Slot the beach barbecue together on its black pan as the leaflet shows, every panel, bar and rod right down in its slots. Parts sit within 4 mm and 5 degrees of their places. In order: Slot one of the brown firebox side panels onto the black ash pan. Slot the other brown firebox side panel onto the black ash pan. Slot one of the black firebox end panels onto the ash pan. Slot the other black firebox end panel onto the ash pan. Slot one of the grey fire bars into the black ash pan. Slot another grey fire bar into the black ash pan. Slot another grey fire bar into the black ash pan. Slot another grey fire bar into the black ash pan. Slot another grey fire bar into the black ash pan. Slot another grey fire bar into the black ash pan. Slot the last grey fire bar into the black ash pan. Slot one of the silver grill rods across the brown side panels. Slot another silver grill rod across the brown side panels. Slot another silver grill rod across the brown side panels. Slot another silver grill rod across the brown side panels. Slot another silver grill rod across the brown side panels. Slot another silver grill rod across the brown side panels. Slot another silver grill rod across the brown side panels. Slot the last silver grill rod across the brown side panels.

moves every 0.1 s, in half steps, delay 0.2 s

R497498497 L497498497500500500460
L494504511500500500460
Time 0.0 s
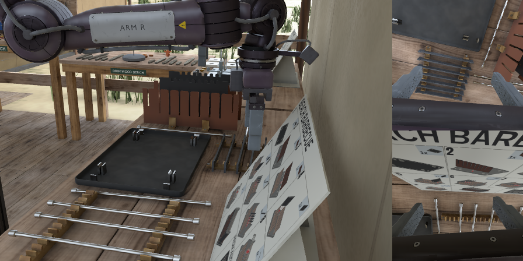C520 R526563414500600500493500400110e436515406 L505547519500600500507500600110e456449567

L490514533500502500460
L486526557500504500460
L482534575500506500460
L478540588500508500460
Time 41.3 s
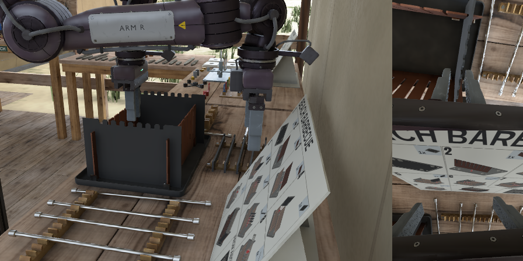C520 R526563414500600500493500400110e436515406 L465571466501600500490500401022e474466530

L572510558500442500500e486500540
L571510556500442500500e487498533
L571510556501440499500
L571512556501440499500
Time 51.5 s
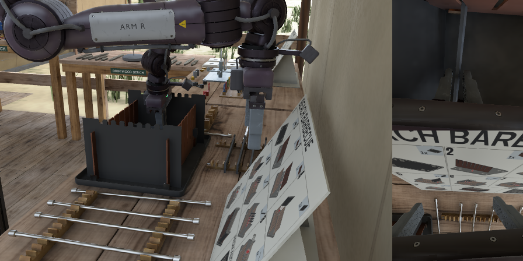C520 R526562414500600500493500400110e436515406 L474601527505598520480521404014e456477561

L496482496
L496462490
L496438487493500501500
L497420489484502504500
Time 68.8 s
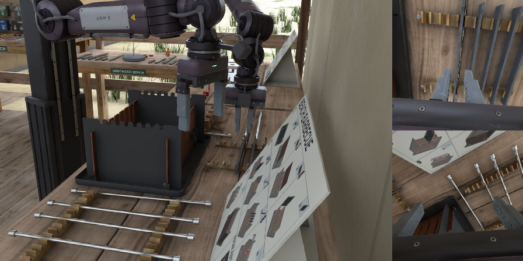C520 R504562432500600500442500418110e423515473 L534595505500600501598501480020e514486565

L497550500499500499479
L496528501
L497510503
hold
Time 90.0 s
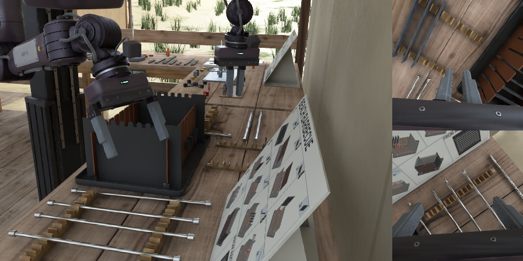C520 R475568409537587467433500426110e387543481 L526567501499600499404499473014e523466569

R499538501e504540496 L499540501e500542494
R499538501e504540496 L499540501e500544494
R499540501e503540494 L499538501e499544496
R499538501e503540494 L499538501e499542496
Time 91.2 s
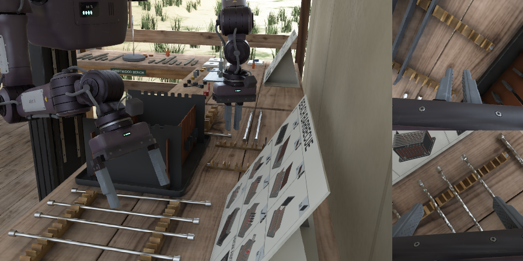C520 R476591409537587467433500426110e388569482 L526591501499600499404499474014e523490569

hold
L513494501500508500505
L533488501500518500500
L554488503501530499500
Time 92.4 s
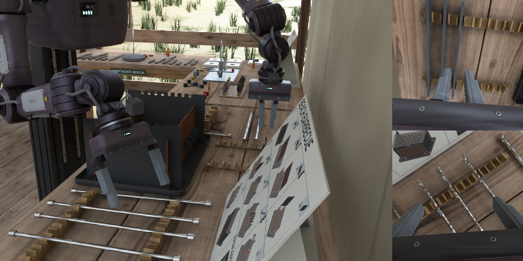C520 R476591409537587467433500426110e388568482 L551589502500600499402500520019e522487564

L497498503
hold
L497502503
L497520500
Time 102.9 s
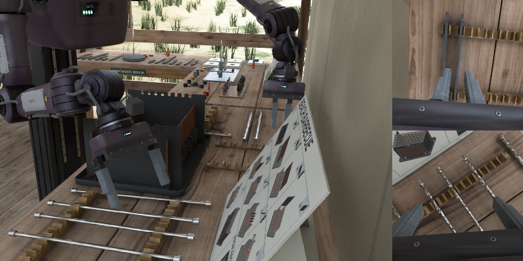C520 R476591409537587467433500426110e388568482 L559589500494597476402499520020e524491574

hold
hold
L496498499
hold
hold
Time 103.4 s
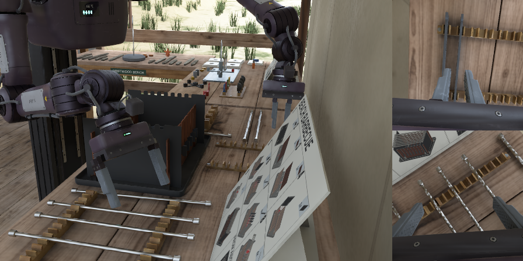C520 R476591409537587467433500426110e388568481 L559589500495597476402500520020e524491575

hold
L497518503
L496542501
L496564501
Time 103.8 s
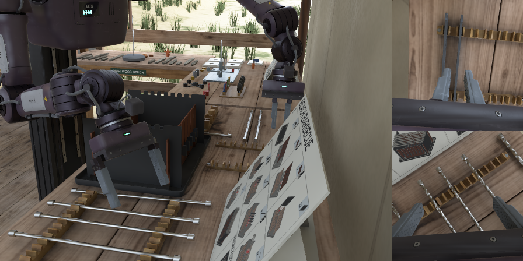C520 R476591409537587467433500426110e388568481 L559589499495597476402500520020e524491574

L496574499
L494566500
L496550501499500499479
L499528501
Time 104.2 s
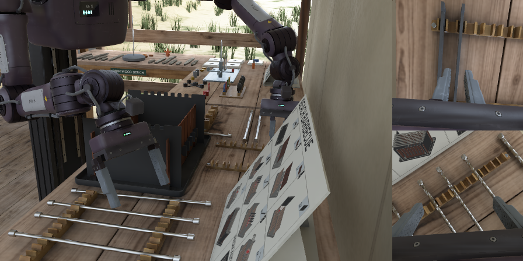C520 R476591409537587467433500426110e388568481 L558604499494597477402499520020e523499571

L499510501
hold
hold
hold
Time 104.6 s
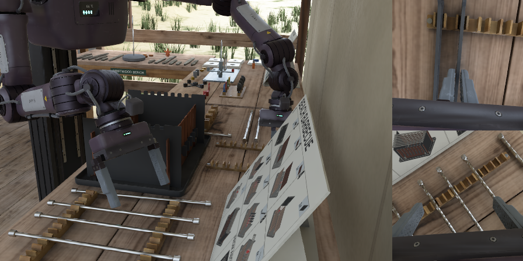C520 R476591409537587467433500426110e388568481 L558610499495597476402500520005e522503569

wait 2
L497474503
L496448501
L493426499500502500500
L484412499500506500500
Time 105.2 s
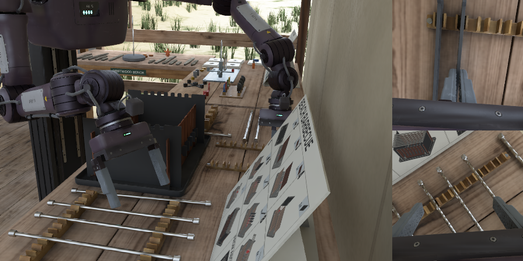C520 R476592409537587467433500426110e388568481 L558608500495597476402500520004e523502570

L467406496500516500500
L446410492501526501500e500440511
L425424488501534501500
L409440483500542500500
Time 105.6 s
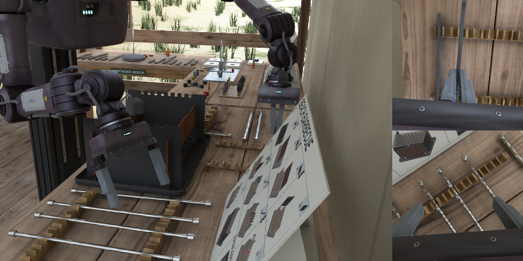C520 R476591409537587467433500426110e388568482 L555590499494597476404500526004e524491575

L400456482500546500500
L397468482500550500500
L394482482499552501500
L390488481499552501500
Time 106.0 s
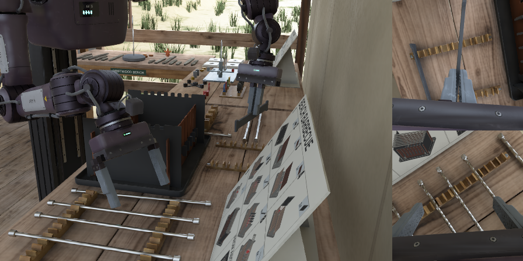C520 R476591409537587467433500426110e388568481 L536577495487597480416500554004e523481576

L391494482501550501500
L391496482500550500500
L391496482499552501500
L394496482499552501500
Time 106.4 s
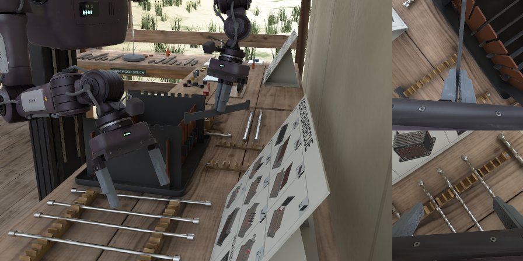C520 R476591409537587467433500426110e388568481 L513574491480597486443500582004e521478570

L394498482500552500500
L395498483500550500500
L397498485500548500500
L404496486500546500500
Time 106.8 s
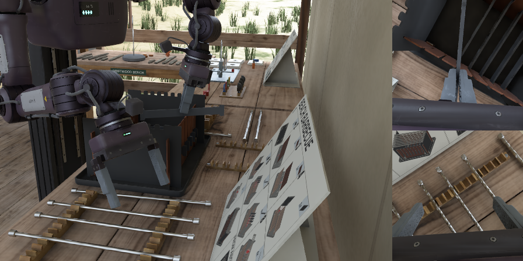C520 R476591409537587467433500426110e388568481 L489574486476597495481500598004e517475558

L425496490499538501500
L449498495499526501500
L476498499
L493498501
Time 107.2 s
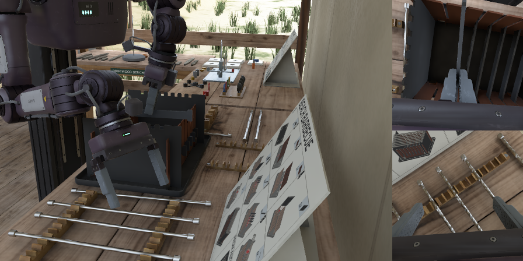C520 R475592408537587467433500426110e388568481 L468574483476597504515500599004e510474544

L500498503500500500500
hold
hold
L499508504500502500500
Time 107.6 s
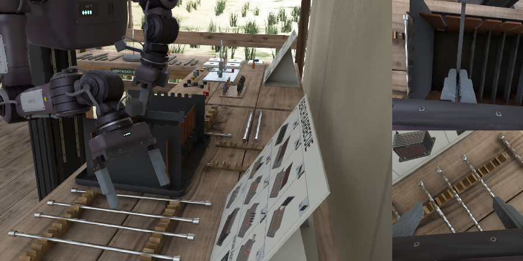C520 R476591409537587467433500426110e388568481 L465574482476597505520500598004e509474542

L499520507503502500500
L500524506
L500522503
L500528503
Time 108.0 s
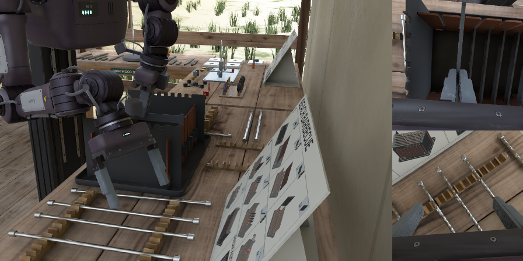C520 R475591409537587467433500426110e388568481 L465576483476597506521499598004e508475541

L500538503
L500546503
L500552503
L500554503
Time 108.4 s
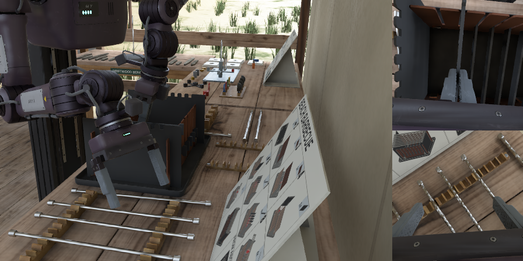C520 R475591409537587467433500426110e388568481 L465584483476597507521499598004e508479539

L497552503
L499546504
L500534503
L500518503499500499500
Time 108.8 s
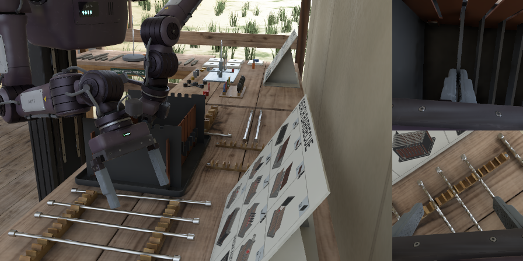C520 R475592409537587467433500426110e388568481 L465596483476597507521499598004e507487536

hold
hold
L500500503500500500510
hold
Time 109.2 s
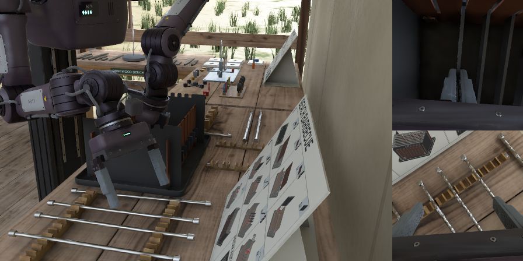C520 R475591409537587467433500426110e388568481 L465601483476597506521499598004e507490535

hold
hold
hold
hold
L499494501
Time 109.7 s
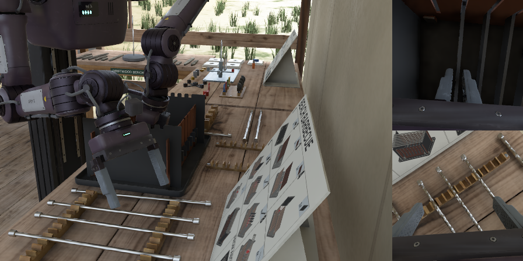C520 R475592409537587467433500426110e388568481 L465601483476597506521499598014e507490535

L504476501
L510454501500500497500
L511428500497500486500
L514412500494498477505
L530416504496490479500
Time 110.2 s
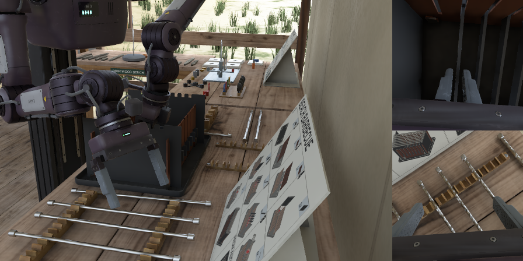C520 R475591409537587467433500426110e388568481 L466596482477597506521499598014e507486536

L550432510497478486500
L575458515499466496500
L596482519500458503500
L603496521500454506500
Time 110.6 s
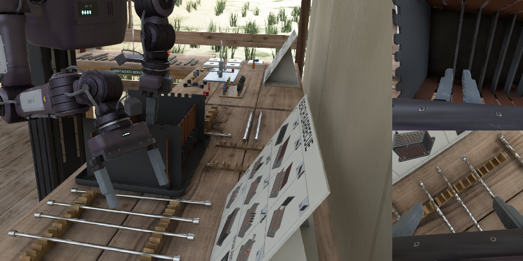C520 R475591409537587467433500426110e388568481 L473578483491600502513500599015e508473541

L599502519500454506500
L596504519499454504500
L599504519499452504500e521510547
L599506519499452504500
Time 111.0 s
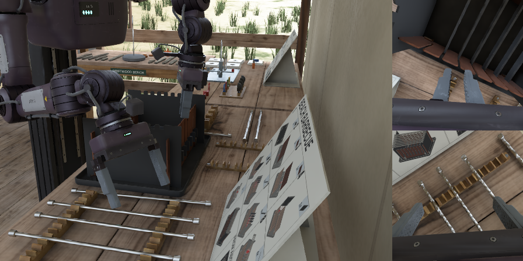C520 R476592409537587467433500426110e388568481 L495577486488599498479499598019e516474554

L600506518497454503500
L600508518497454503500
L600506518497454503500
L600508518497454503500
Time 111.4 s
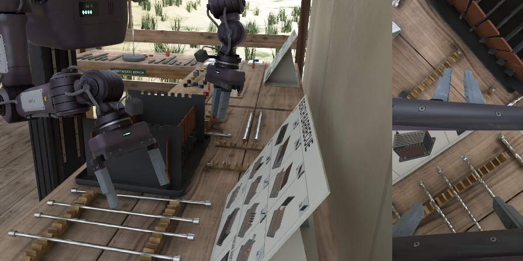C520 R475591409537587467433500426110e388568481 L517578490486599492445499584019e520477564

L599510517496454501500
L599512517496454501500
L599516517496454501500
L596520517496456501500
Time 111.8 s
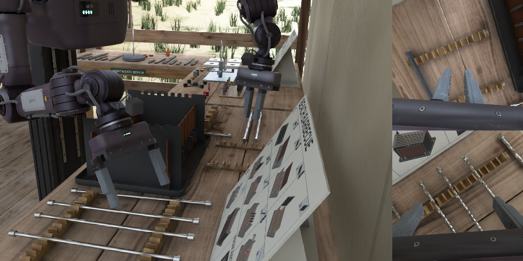C520 R476591409537587467433500426110e388568481 L540580494488598485419499559019e522482570

L586524515496460501500
L559528511496472499500
L533526507499484499500
L513514504499492499500
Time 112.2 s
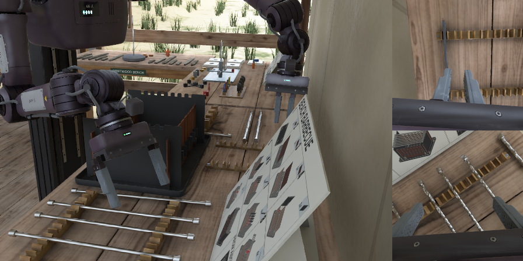C520 R476591409537587467433500426110e388568481 L562585498492597478404498529019e523489568

hold
L497498500
hold
L497502500
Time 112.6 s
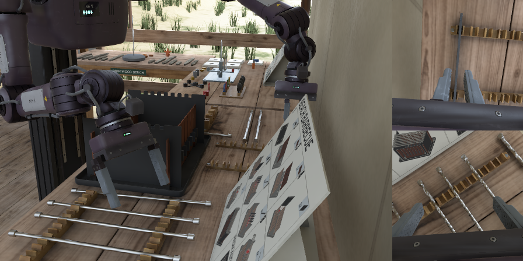C520 R476591409537587467433500426110e388568482 L567589499494597477402499521019e523492568

L496520501
L496540499
L494560497
L494572494
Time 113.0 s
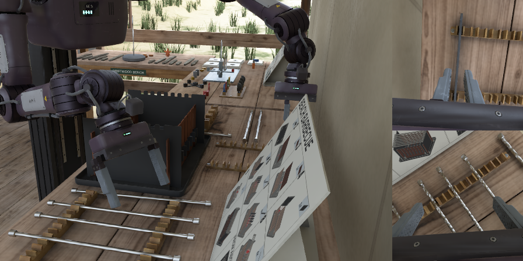C520 R476591409537587467433500426110e388568481 L567591498494597477402499521019e523493567

L496568499500498497500
L496552501500498497480
L497528503
L497508500
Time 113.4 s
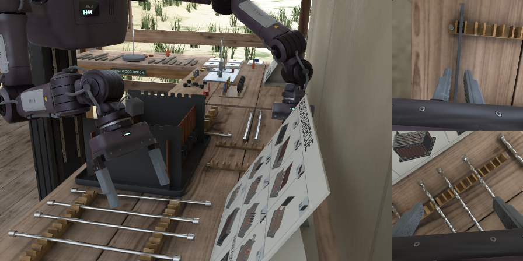C520 R476591409537587467433500426110e388568481 L566606497495597477402500521019e521503562

hold
hold
L497498503
hold
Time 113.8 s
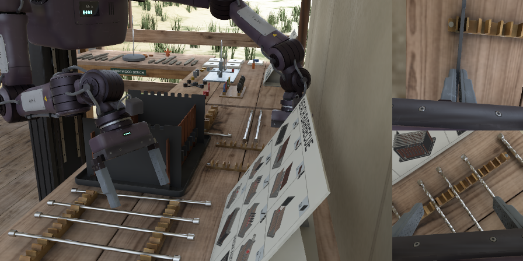C520 R476591409537587467433500426110e388568482 L566610497495597477402500520004e520505560

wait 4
L496498504
hold
hold
hold
L497476503
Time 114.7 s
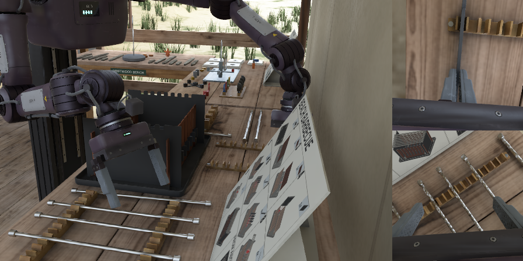C520 R476591409537587467433500426110e388568481 L566610497495597477402500520004e520505561

L497450503
L492426500500502500500
L483412500500506500500
L466406494500514500500
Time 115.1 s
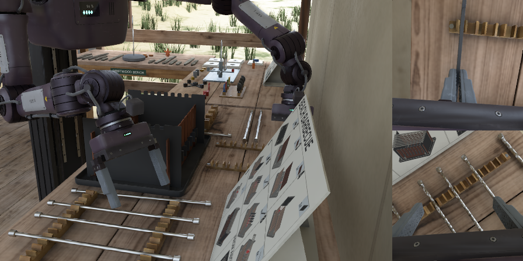C520 R476591409537587467433500426110e388568481 L566603497495597477402500520004e521502563

L445410487500524500500
L425424482500532500500
L412440481500538500500
L402456479500542500500
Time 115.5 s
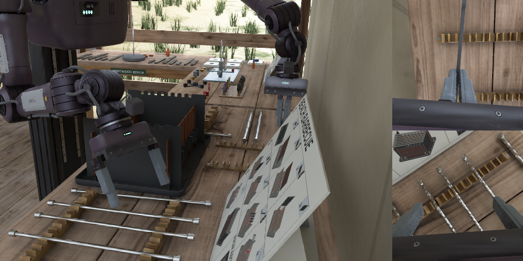C520 R476591409537587467433500426110e388568482 L557584495493597477406501534004e523489570

L397468476500544500500
L394480476500544500500
L394486476497546500500
L392490478497546500500
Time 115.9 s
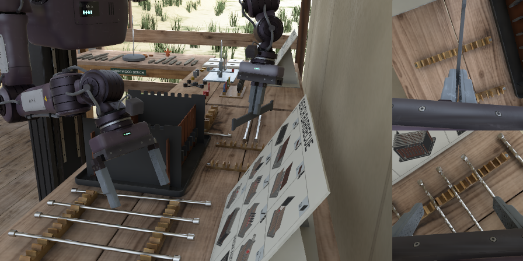C520 R476591409537587467433500426110e388568481 L536575490487597481422501562004e522481571

L392494478500546500500
L392498478500546500500
L394498476497546500500
L395496478497544500500
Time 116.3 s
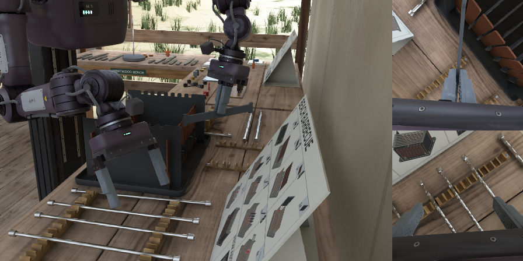C520 R476591409537587467433500426110e388568481 L512574485481597486448502586004e521477566

L397496479497544500500
L397496479499546499500
L397496479500546500500e464488434
L400498479499544501500e460490435
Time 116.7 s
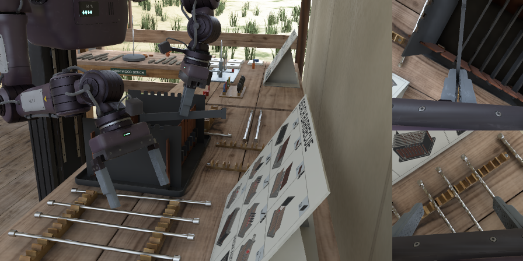C520 R476591409537587467433500426110e388568481 L489574479477597492481504598004e517476555

L407498481499540501500
L426498486499532501500
L449496492497522500500
L475496497
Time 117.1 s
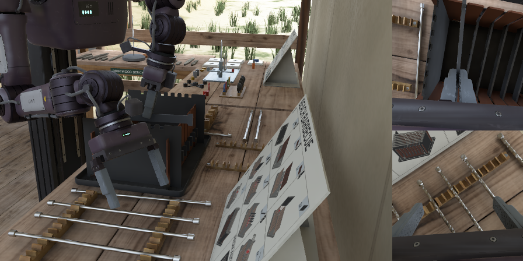C520 R475592409537587467433500426110e388568481 L468574474476597499514504599004e508474541

L493498501500502500500
hold
hold
hold
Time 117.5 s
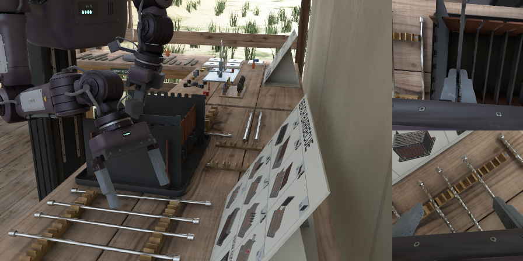C520 R475591409537587467433500426110e388568481 L463574473476597500521505598004e505473537

hold
hold
L501498504
hold
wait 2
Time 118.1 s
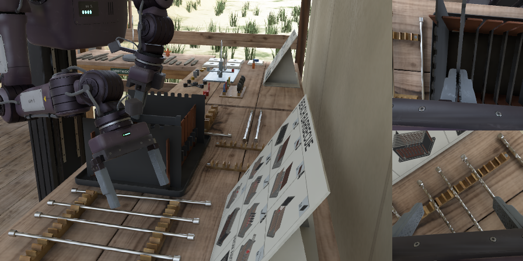C520 R475591409537587467433500426110e388568481 L463574473476597501520505598004e505473537

L499508504500502500508
L497520506
L497524506
L499524504
L499530504496500501500
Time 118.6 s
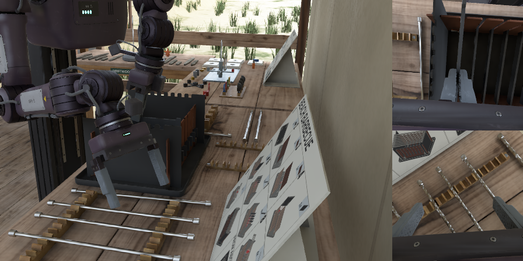C520 R475591409537587467433500426110e388568481 L463576473476597501521504598004e505475536

L500538503490500501500
L500544503482500504500
L499546501477500506500
L499546501479500504508
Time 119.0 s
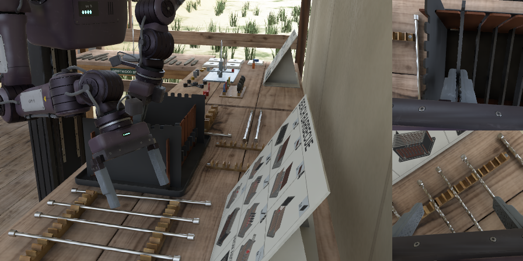C520 R475591409537587467433500426110e388568481 L463583474475597498521508597005e506479536

L499544501483500503500
L499538501490500501500
L499534501496500501508
L499532501
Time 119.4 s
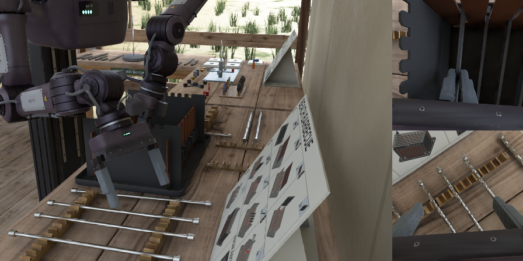C520 R476591409537587467433500426110e388568481 L463593474472594483521523595007e511487542

L499528501
L500516503
hold
hold
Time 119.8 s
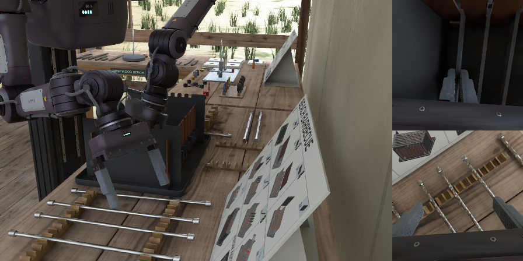C520 R475591409537587467433500426110e388568481 L463601474471594482520525595007e511491541

L500498503
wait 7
L500498503500500500510
L500498503500500500507
hold
hold
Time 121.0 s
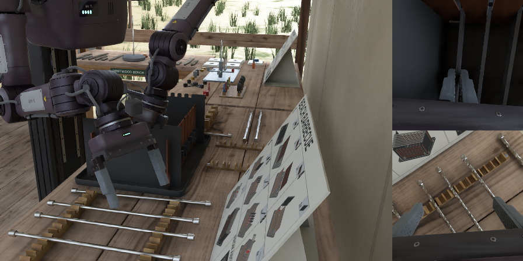C520 R475591409537587467433500426110e388568481 L463601474471594482520525595007e511492541

L500494503
L504476507
L511454511501502496500
L514430511510504482500
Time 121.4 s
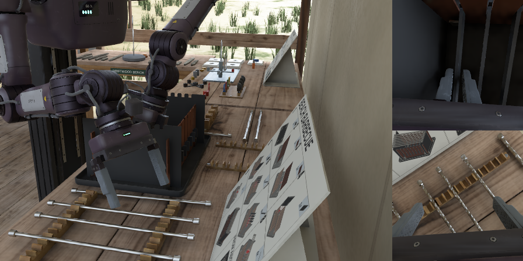C520 R475591409537587467433500426110e388568481 L463601474471594482520525595014e511491541

L514414514517502472500
L521418530518496473500
L536434549514490480500
L551456568508482489500
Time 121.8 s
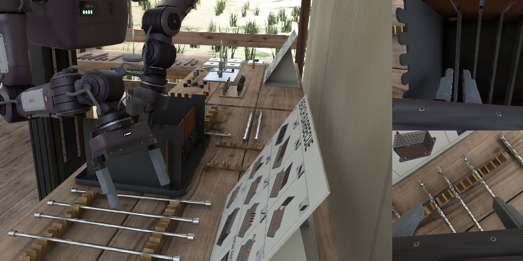C520 R476591409537587467433500426110e388568481 L466586476482598488524516596014e509479540

L563472582504476496500
R501498504 L564480586503474497500
L563480585503474497500
L560480585503476497500
